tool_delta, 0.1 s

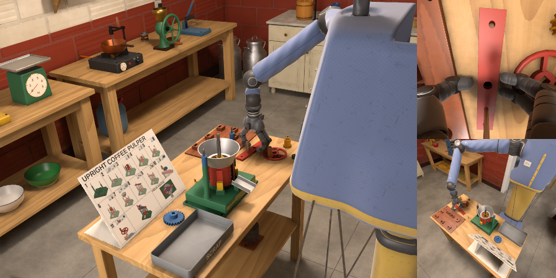R 161 1060 1866, 1 100 -1, 75 -2 -66, 48, tips 0 -35 159, 15 35 161, -15 35 161. Base. Camera 1057, -3 47 88, 100 6 0

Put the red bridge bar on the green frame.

R501500506500501500488t500503499i500497499m500497499 B500500500
